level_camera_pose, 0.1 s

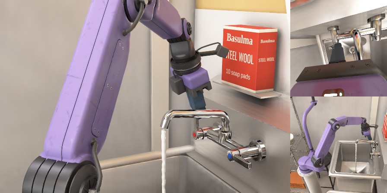R 128 277 927, 28 93 25, 39 13 -91, 0. Camera 1361, 0 25 97, 100 1 0
R532569482528593525539513409000

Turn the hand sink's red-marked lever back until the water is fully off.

R531571485528593526540513409000
